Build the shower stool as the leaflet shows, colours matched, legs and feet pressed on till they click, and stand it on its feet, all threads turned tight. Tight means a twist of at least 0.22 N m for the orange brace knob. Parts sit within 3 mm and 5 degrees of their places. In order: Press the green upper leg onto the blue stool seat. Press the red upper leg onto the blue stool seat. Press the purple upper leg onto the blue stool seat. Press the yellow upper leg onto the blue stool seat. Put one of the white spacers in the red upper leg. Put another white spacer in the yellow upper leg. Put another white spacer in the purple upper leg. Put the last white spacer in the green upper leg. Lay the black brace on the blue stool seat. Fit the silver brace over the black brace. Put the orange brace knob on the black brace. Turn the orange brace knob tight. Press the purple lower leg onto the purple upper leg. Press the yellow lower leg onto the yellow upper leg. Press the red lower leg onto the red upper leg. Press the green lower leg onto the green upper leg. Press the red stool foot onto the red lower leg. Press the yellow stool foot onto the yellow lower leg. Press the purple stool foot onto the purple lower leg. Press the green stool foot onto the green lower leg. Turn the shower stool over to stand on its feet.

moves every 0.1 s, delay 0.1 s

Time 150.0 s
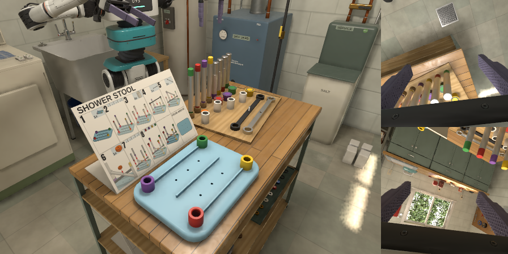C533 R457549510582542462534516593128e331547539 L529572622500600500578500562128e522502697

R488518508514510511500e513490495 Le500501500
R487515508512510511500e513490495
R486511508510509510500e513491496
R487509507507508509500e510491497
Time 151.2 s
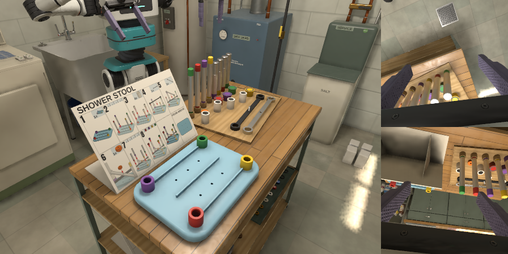C533 R445561517552576462559500580128e341538536 L529571622500600500578500562128e522502697

hold
B500500494
B500500482
B500500468
L499499499 B500500456
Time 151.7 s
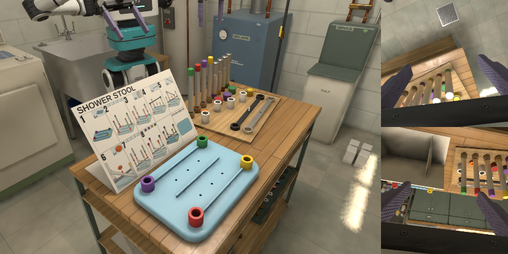C533 R442561517551577460561500579128e338538537 L528572620500600500580500560128e523502694

R498500500 B500500445
R498500500500501500500 L500500499 B500500436
B500500430
L499500499 B500500427
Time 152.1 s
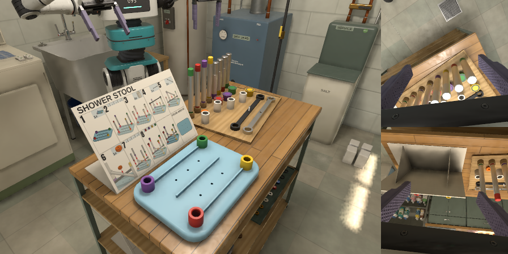C533 R419561512543576452574500568128e320538549 L520571600500600500588500547128e527502674

B500500426
R500500500 B500500428
B500500433
B500500441
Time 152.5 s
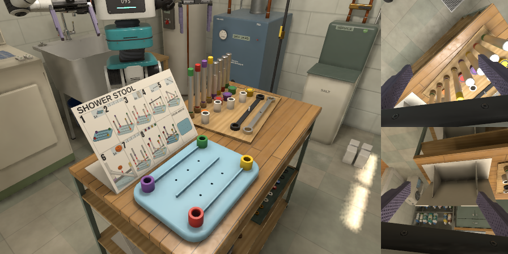C533 R386561512532576444587500549128e298538571 L504571575500600501597500526128e528502646

B500500450
R501500500 L501500501 B500500461
B500500473
R501500500 B500500487
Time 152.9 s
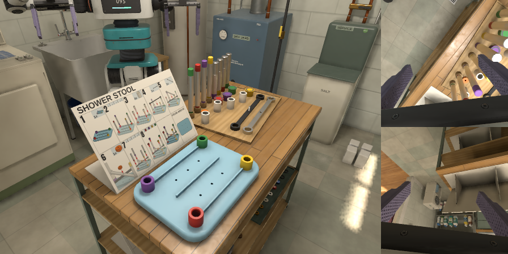C533 R363561517523576440594500535128e286538588 L490571560500600500599499510128e525502627

R502500500 L502500501 B504500497
B512500501
L501501499 B522500500
B533500499
